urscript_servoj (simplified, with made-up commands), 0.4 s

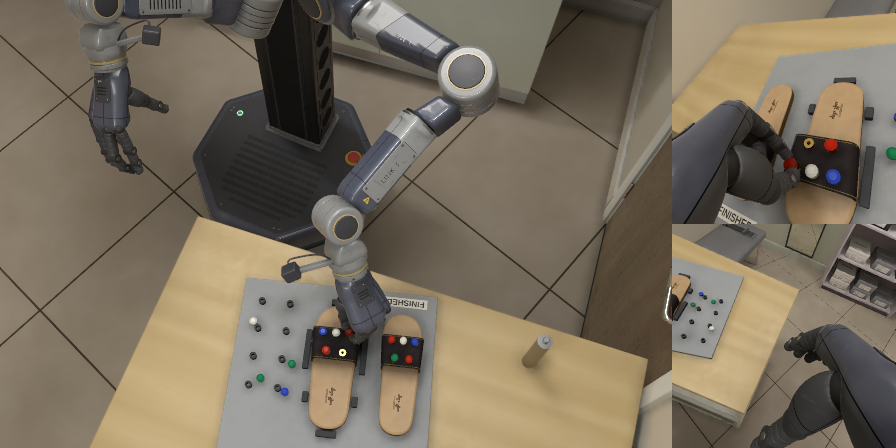R joints -76 82 57 107 -59 -102 -14, 436 38 287, -11 32 -94, 99 10 -8, 96, tips 15 -12 123, 21 106 124, 4 106 125, -13 107 122, -28 104 102. L joints 68 90 -109 87 52 -59 97, 543 459 83, 15 -9 -98, -53 -85 0, 3, tips 15 -34 124, 16 -58 125, 6 -45 63, -10 -42 56, -22 -41 51. Torso joints 500. Camera 896 626 1382, -37 -19 -91, -42 91 -2
right: servoj([-1.3260, 1.4340, 0.9971, 1.8605, -1.0300, -1.7734, -0.2508])
right: rq_move(0)
right: set_thumb([0.015, -0.012, 0.123])
right: set_index([0.021, 0.106, 0.124])
right: set_middle([0.004, 0.106, 0.125])
right: set_ring([-0.013, 0.107, 0.122])
right: set_little([-0.028, 0.104, 0.102])
left: servoj([1.1876, 1.5777, -1.8938, 1.5104, 0.9008, -1.0318, 1.6927])
left: rq_move(248)
left: set_thumb([0.015, -0.034, 0.124])
left: set_index([0.016, -0.058, 0.125])
left: set_middle([0.006, -0.045, 0.063])
left: set_ring([-0.010, -0.042, 0.056])
left: set_little([-0.022, -0.041, 0.051])
set_torso([0.500])

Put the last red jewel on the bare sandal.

left: servoj([1.1870, 1.5599, -1.9026, 1.5022, 0.8819, -1.0231, 1.6982])
left: rq_move(255)
left: set_thumb([0.016, -0.047, 0.119])
left: set_index([0.018, -0.044, 0.120])
left: set_ring([-0.011, -0.042, 0.056])
left: set_little([-0.021, -0.041, 0.051])
